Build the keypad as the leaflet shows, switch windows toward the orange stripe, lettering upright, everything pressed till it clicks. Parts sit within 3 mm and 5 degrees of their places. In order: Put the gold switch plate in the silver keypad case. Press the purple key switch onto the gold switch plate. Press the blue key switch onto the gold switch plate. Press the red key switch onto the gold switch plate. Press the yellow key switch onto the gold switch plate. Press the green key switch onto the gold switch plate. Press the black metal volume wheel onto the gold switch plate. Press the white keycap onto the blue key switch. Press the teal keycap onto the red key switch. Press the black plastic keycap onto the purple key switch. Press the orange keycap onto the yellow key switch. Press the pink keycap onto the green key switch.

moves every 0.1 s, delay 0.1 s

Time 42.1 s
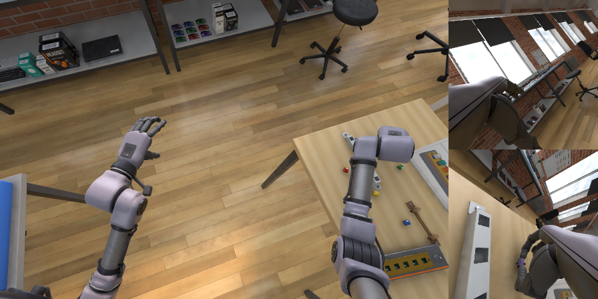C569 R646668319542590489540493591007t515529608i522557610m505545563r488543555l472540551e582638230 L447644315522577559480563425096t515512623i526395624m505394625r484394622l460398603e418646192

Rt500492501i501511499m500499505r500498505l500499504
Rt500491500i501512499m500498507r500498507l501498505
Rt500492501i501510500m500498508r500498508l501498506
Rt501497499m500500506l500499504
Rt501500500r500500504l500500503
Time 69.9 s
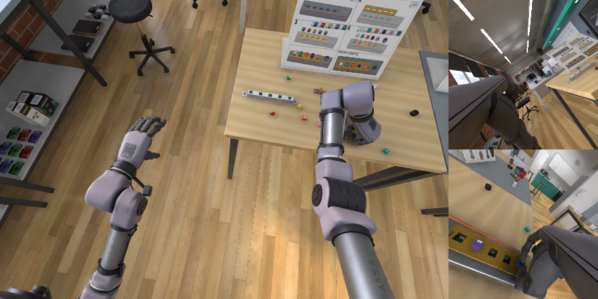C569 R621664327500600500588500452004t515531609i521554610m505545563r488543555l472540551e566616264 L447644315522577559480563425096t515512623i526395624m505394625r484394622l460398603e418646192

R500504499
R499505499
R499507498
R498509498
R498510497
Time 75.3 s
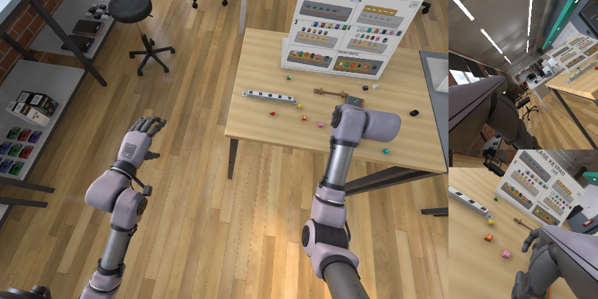C569 R599655333500600500532500595023t515520609i523572610m505544574r489540566l473538559e564638241 L447644315522577559480563425096t515512623i526395624m505394625r484394622l460398603e418646192

B498501536
B497502552
B497502563
B497502567
B497502560
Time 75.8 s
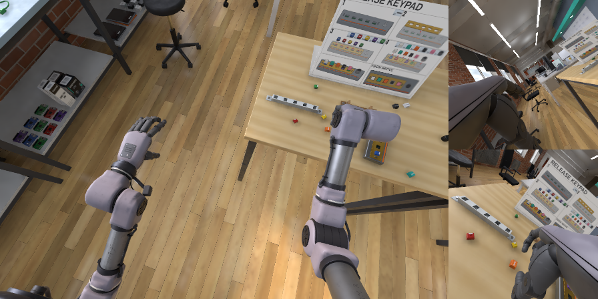C569 R599655333500600500532500595023t515520609i523572610m505544574r489540566l473538559e564638241 L447644315522577559480563425096t515512623i526395624m505394625r484394622l460398603e418646192

B498502549
B498501532
hold
hold
R501500500
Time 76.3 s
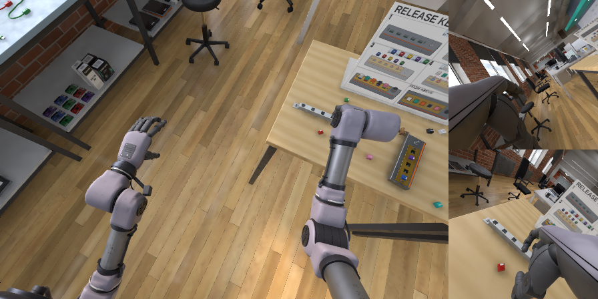C569 R599655333500600500532500595023t515520609i523572610m505544574r489540566l473538559e564638241 L447644315522577559480563425096t515512623i526395624m505394625r484394622l460398603e418646192

hold
hold
hold
hold
R499502500500495500500
R497504501500490500500
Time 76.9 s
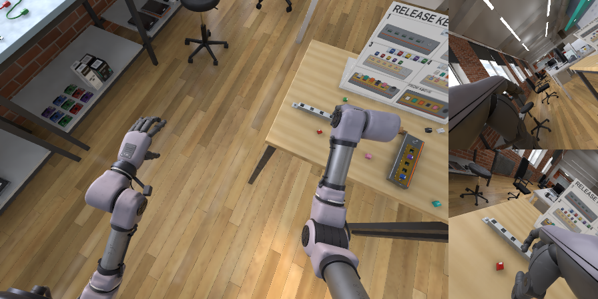C569 R599655333500600500531500595023t515520609i523572610m505544574r489540566l473538559e564638240 L447644315522577559480563425096t515512623i526395624m505394625r484394622l460398603e418646192

R495507501500485500500
R493508502500483500500
R491510503500482500500
R491511503500481500500
R491511502500481500500
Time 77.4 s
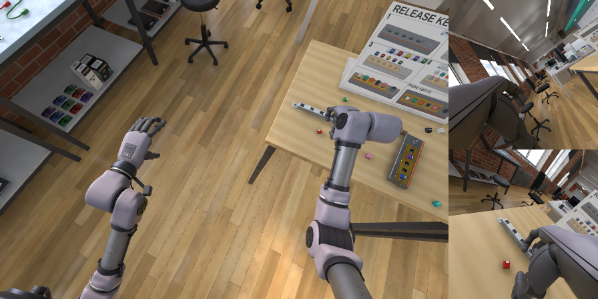C569 R595659334500600500504500600023t515520609i523572610m505544574r489540566l473538559e567638240 L447644315522577559480563425096t515512623i526395624m505394625r484394622l460398603e418646192

R492509502501482501500
R494507502500484501500
R496506501500487500500
R498503501500492500500
hold
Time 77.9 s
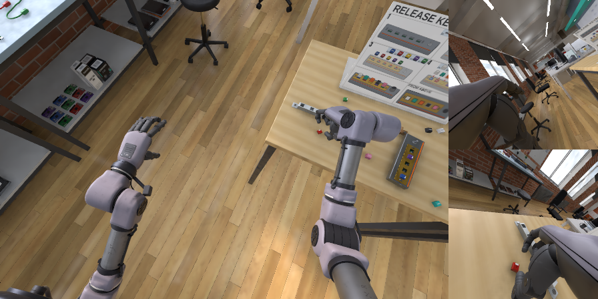C569 R592664335500600500476500597023t515520609i523572610m505544574r489540566l473538559e570637240 L447644315522577559480563425096t515512623i526395624m505394625r484394622l460398603e418646192

hold
hold
R501504499500502500500t500504500i500496500
R501508499500504500500t500505500i499495500
R501511499500504500500i499494500
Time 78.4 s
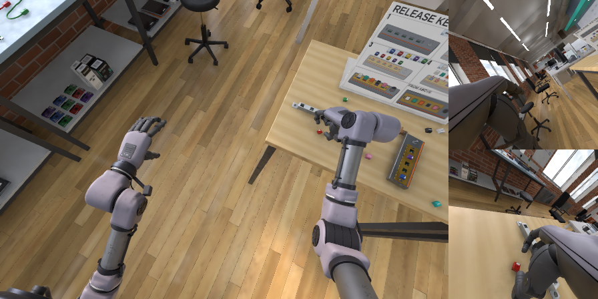C569 R592665335500600500477500597019t515523609i523569610m505544574r489540566l473538559e570637240 L447644315522577559480563425096t515512623i526395624m505394625r484394622l460398603e418646192

R500511499500503500500i499494500
R500508500500502500500i499494500
R500505500t500501500i499494500
Rt500502500i499494500
Rt500504500i499494500
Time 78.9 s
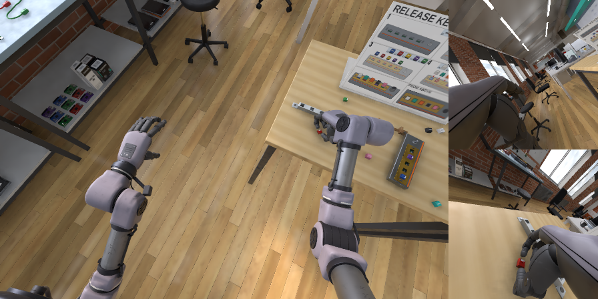C569 R592669334500600500480500598011t515526609i522560610m505544574r489540566l473538559e569638239 L447644315522577559480563425096t515512623i526395624m505394625r484394622l460398603e418646192

Rt500504499i499494499
Rt500505499i499494499
Rt500504500i499494500
Rt500502500i500497500
Rt501502499i500497498
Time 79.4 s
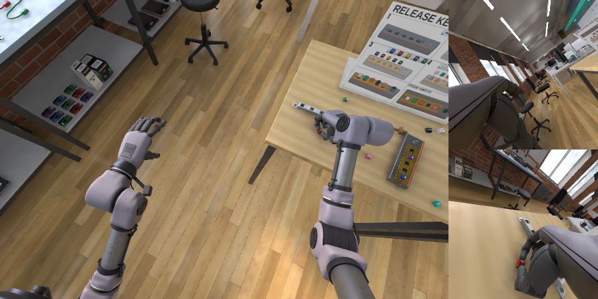C569 R592668335500600500480500598004t515530609i521554611m505544574r489540566l473538559e569638239 L447644315522577559480563425096t515512623i526395624m505394625r484394622l460398603e418646192

Rt501506497i500495495m500500497r500500497l500500498
Rt501508496i499493494
Rm500500497r500500497l500500497
Rt501510497i499490495m500500497r500500497
R500499500m500500497l500500498
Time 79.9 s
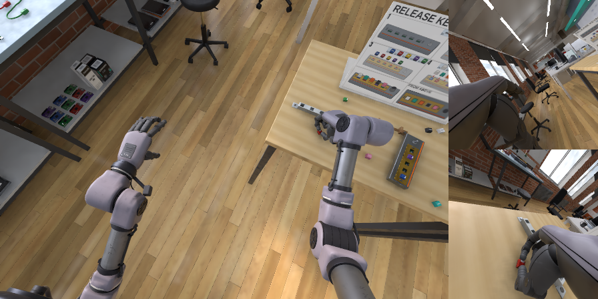C569 R592669334500600500480500598004t515530608i521554610m505544570r489540562l473538556e569638239 L447644315522577559480563425096t515512623i526395624m505394625r484394622l460398603e418646192

R500497500m500500497r500500497l500500498
R500493500
R500488500500501500500t501510496m500500497r500501497l500501498
R502482499500505500500
R504477499500510500500i499490493m500500497r500501498l500501498
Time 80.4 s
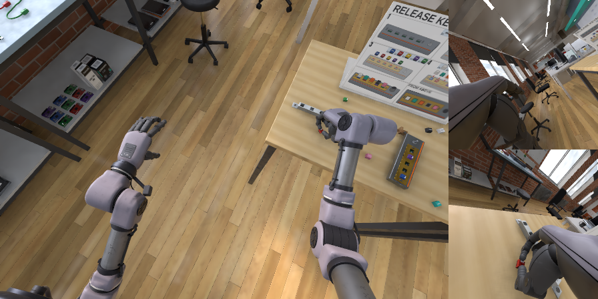C569 R592664334500600500483500599003t515530609i521554611m505544566r488541558l473538554e569637239 L447644315522577559480563425096t515512623i526395624m505394625r484394622l460398603e418646192

R506476497500514500500
R508478497500517500500m500501498r500501499l500501498
R510487496500518500500
R511495496500519500500
R510500495499519500500
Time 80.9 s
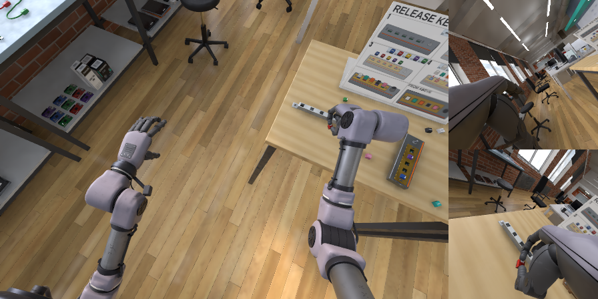C569 R597655333499600500512500599004t515530609i521554611m505545563r488542556l472539551e568638239 L447644315522577559480563425096t515512623i526395624m505394625r484394622l460398603e418646192

R509501495499518500500
R507500497500515499500
R505500498500513499500
R502500499
R501501499500503500500
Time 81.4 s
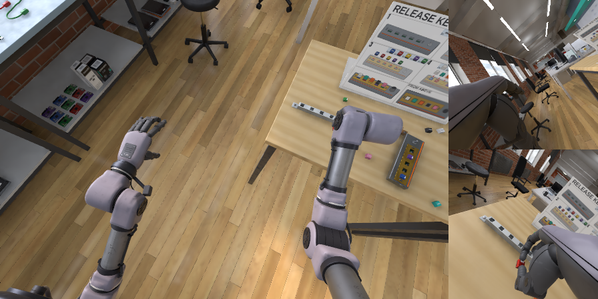C569 R600655331500600500536500593004t515530609i521554611m505545563r488542556l472539551e565639239 L447644315522577559480563425096t515512623i526395624m505394625r484394622l460398603e418646192

R501500500
hold
B500500499
B503500489
B509499473
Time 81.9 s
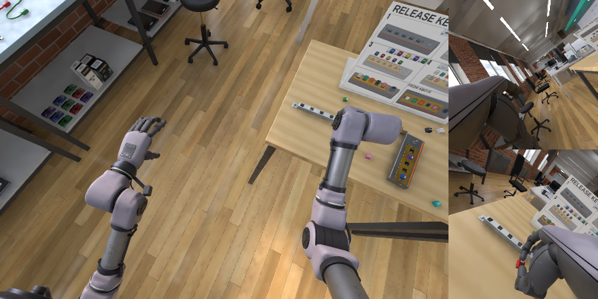C569 R600655331500600500537500593004t515530609i521554611m505545563r488542556l472539551e565639239 L447644315522577559480563425096t515512623i526395624m505394625r484394622l460398603e418646192

B516497454
B520496442
B521496436
B520496440
B517497450
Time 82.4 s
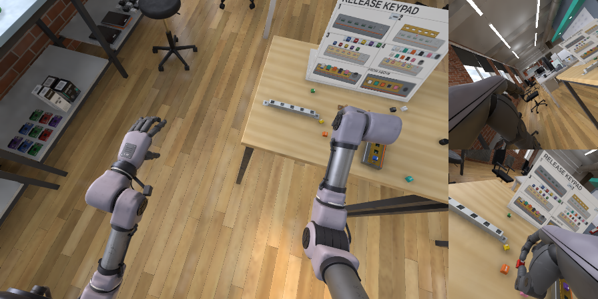C569 R600655331500600500536500593004t515530609i521554611m505545563r488542556l472539551e565639239 L447644315522577559480563425096t515512623i526395624m505394625r484394622l460398603e418646192

B511498467
hold
hold
hold
hold
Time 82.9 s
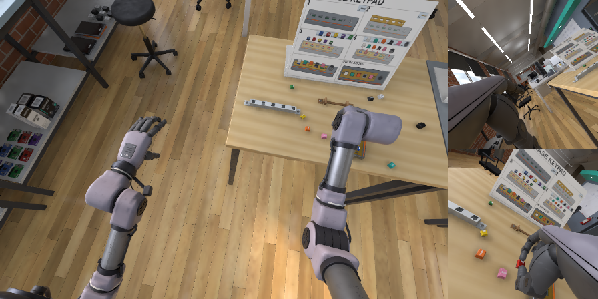C569 R600655331500600500536500593004t515530609i521554611m505545563r488542556l472539551e565639239 L447644315522577559480563425096t515512623i526395624m505394625r484394622l460398603e418646192

hold
hold
hold
hold
hold
R501500500500505500500
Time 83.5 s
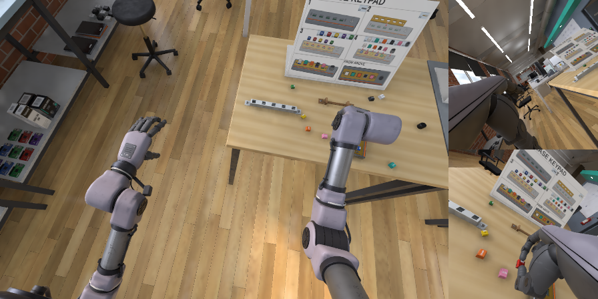C569 R600655331500600500536500593004t515530609i521554611m505545563r488542556l472539551e565639239 L447644315522577559480563425096t515512623i526395624m505394625r484394622l460398603e418646192

R502500499500511500500
R503500498500515500500
R505500498500518500500
R507500497500519500500
R508500497500519500500
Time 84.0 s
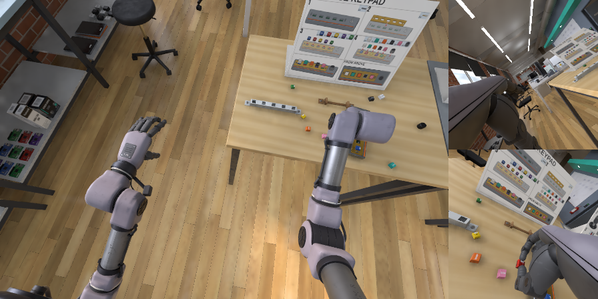C569 R602655330499600500557500582004t515530609i521554611m505545563r488542556l472539551e561639241 L447644315522577559480563425096t515512623i526395624m505394625r484394622l460398603e418646192

R509500496500519499500
R510499496500519499500
R511500496499520500500
R512500495499520500500
R512500495500519500500
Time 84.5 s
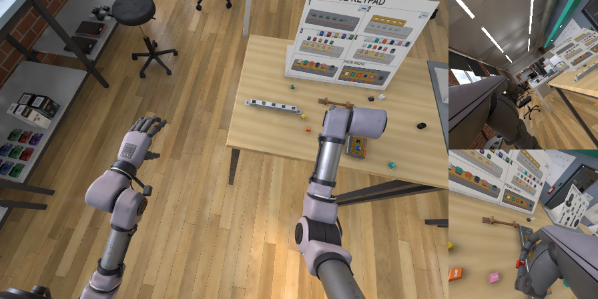C569 R607655328499600500582500558004t515530609i521554611m505545563r488542556l472539551e560637244 L447644315522577559480563425096t515512623i526395624m505394625r484394622l460398603e418646192

R512500494500519499500
R513500494500519499500
R513500494500519500500
R513500495500520500500
R513500495499520500500
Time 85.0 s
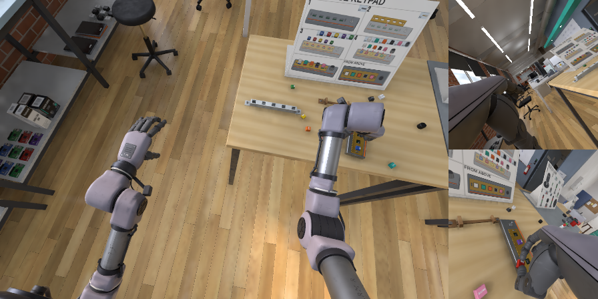C569 R614655325500600501596500527004t515530609i521554611m505545563r488542556l472539551e562634247 L447644315522577559480563425096t515512623i526395624m505394625r484394622l460398603e418646192

R512500495499519500500
R512500495500519500500
R512502495500520500500
R511504495500519500500
R510506495499520500500
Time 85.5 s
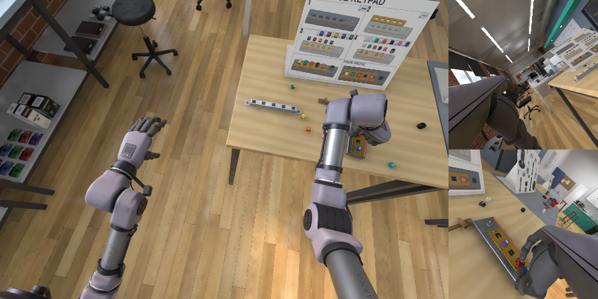C569 R620656322500600500600500492004t515530609i521554611m505545563r488542556l472539551e565629252 L447644315522577559480563425096t515512623i526395624m505394625r484394622l460398603e418646192

R508507496499519500500
R507507497500520500500
R506506498500519500500
R505504498500516500500
R503502499500513500500
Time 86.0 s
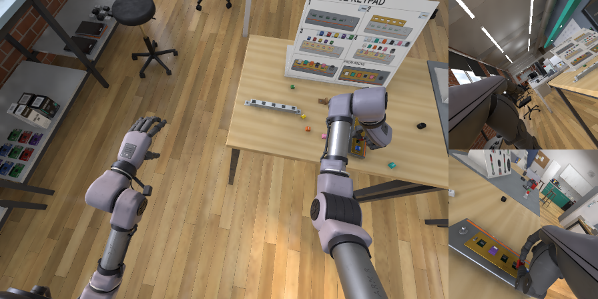C569 R624659321500600500591500458004t515530609i521554611m505545563r488542556l472539551e568623258 L447644315522577559480563425096t515512623i526395624m505394625r484394622l460398603e418646192

R502501499500508500500
hold
hold
hold
R500504500
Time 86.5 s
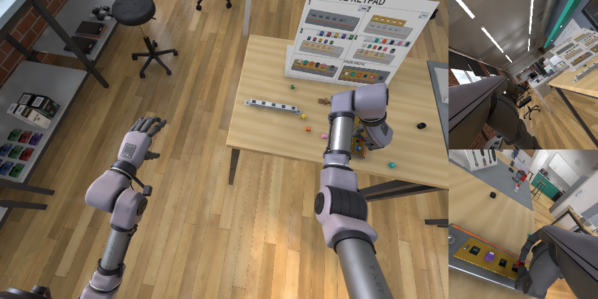C569 R625660320500600500587500450004t515530609i521554611m505545563r488542556l472539551e568621259 L447644315522577559480563425096t515512623i526395624m505394625r484394622l460398603e418646192

R500507500
R500508500
R500507500
R500506501
R500505500
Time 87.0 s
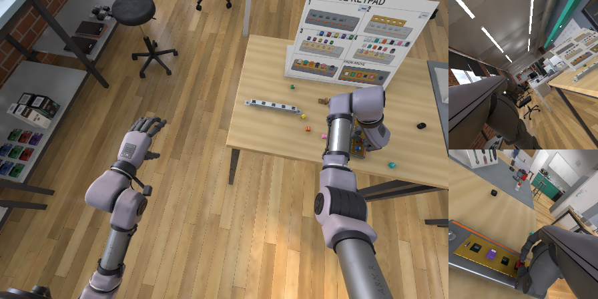C569 R625663321500600500587500450004t515530609i521554611m505545563r488542556l472539551e568621259 L447644315522577559480563425096t515512623i526395624m505394625r484394622l460398603e418646192

R500503500
R500502500
hold
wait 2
R500502500
R500504499
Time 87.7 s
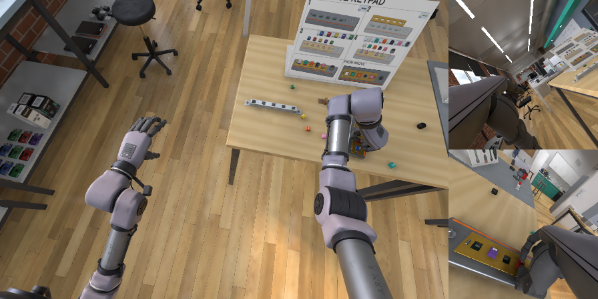C569 R625664321500600500587500450004t515530609i521554611m505545563r488542556l472539551e568621259 L447644315522577559480563425096t515512623i526395624m505394625r484394622l460398603e418646192

R499505499
R499507498
R499509498
R499510498
R498510498
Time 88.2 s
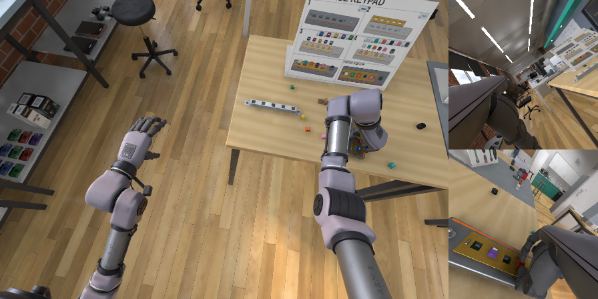C569 R625665320500600501587500450005t515530608i521553609m505545563r488542556l472539551e568622258 L447644315522577559480563425096t515512623i526395624m505394625r484394622l460398603e418646192

R498508498
R499506499
R499503499
R499501500t503510497m500500499r500501499l500501500
R499500500
R500500500
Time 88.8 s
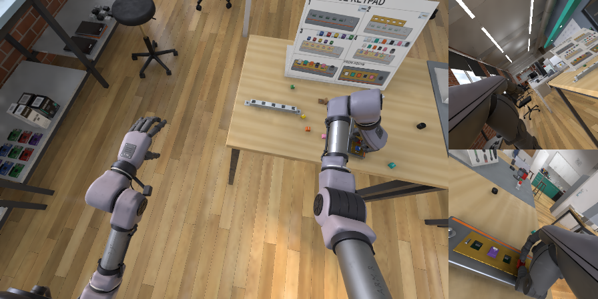C569 R625665320500600501587501450004t515530608i521553610m505545563r488543556l472540551e568621259 L447644315522577559480563425096t515512623i526395624m505394625r484394622l460398603e418646192

R500500500
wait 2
R500499500t501505499i499495497
Rt500500499i500499500
R500498500t500499500i500501500
R500497500
R500495500t500498500i500502499
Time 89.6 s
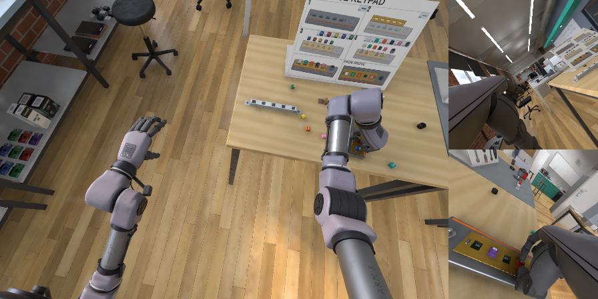C569 R625664320500600500587500450005t515529608i521554610m505545562r488543556l472540551e568621259 L447644315522577559480563425096t515512623i526395624m505394625r484394622l460398603e418646192

R500494500t500497500i500505500m500499503r500499503l500499502
R500490500t500495500i501510500m500499506r500498506l500499504
R500487500500499500500t500493500i501512500m500500507r500498507l500499504
R499483501500495500500t500491501i501512500m500500506r500498506l500499505
R498483501499490500500t501492500i501509500m500500506r500499505
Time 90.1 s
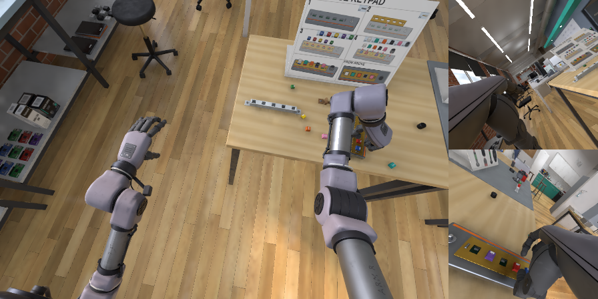C569 R624658321500600501588500453019t515521609i523567610m505544569r489541563l473539556e568621259 L447644315522577559480563425096t515512623i526395624m505394625r484394622l460398603e418646192

R496489502500485500500t501496500l500499503
R494496504500482500500t501500500l500499502
R492500505500481500500t500502500m500500501
R491500506500481500500t500503500
R490500507500481500500
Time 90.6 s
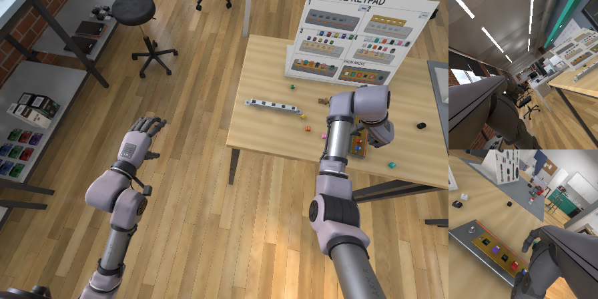C569 R621655323500600500598500481024t516519609i523572610m505544574r489540566l473538559e566627254 L447644315522577559480563425096t515512623i526395624m505394625r484394622l460398603e418646192

R489500508500481500500
R488501508500481500500
R487500509501481500500
R485500510501481500500
R484500510500481500500
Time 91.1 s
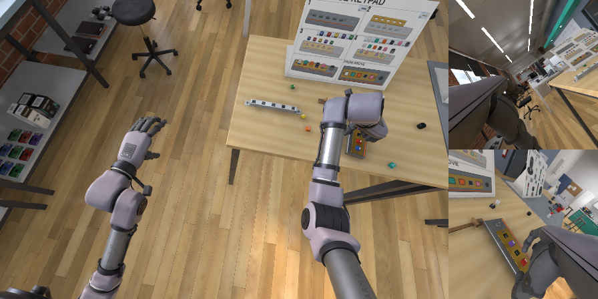C569 R615655327500600500599500515022t516520609i523572610m505544574r489540566l473538559e562631251 L447644315522577559480563425096t515512623i526395624m505394625r484394622l460398603e418646192

R484501511500481500500
R484500511500481500500
R484500511500481500500
R483500512501481500500
R482500512501481500500
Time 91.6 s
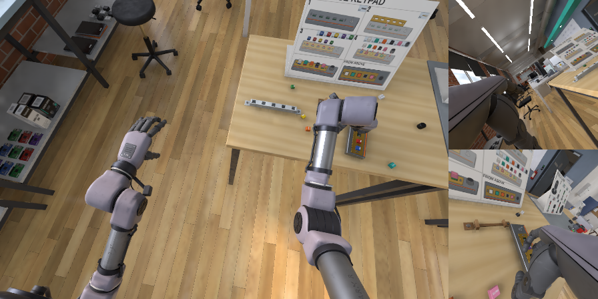C569 R606655333500600500588500547022t516520609i523572610m505544574r489540566l473538559e558633249 L447644315522577559480563425096t515512623i526395624m505394625r484394622l460398603e418646192

R482500512500481500500
R482500512500480501500
R482500513500480501500
R482500512500481500500
R482500512501481500500
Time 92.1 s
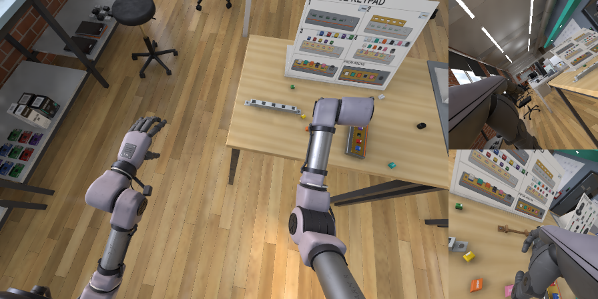C569 R597655339500600500566500575022t516520609i523572610m505544574r489540566l473538559e554634249 L447644315522577559480563425096t515512623i526395624m505394625r484394622l460398603e418646192

R483500511501481500500
R484500511500481500500
R484499511500481501500
R484500511500481501500
R486505510500481500500
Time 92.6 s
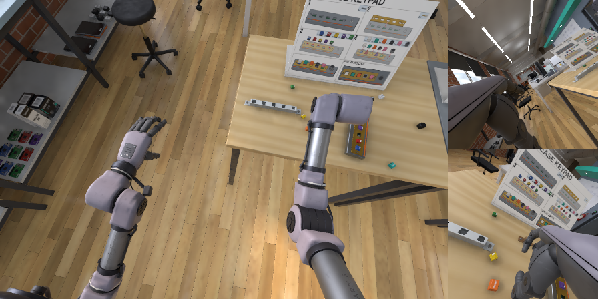C569 R589655345500600500538500593022t516520609i523572610m505544574r489540566l473538559e554633250 L447644315522577559480563425096t515512623i526395624m505394625r484394622l460398603e418646192

R486510509500481500500
R487512508500481501500
R489510508501481501500
R490509507501481500500
R491509506500481500500
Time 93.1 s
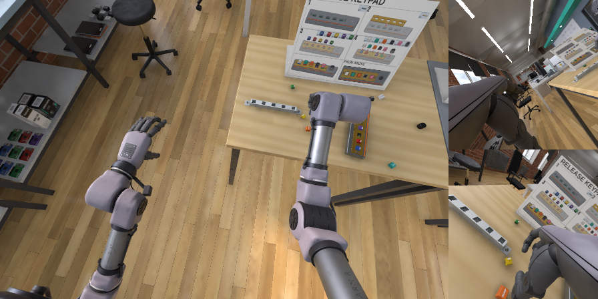C569 R582660349500600500504500600022t516521609i523572610m505544574r489540566l473538559e556631252 L447644315522577559480563425096t515512623i526395624m505394625r484394622l460398603e418646192

R492508505500481500500
R494506505500482501500
R496504504500484501500
R497503502500487500500
R499501500500492500500
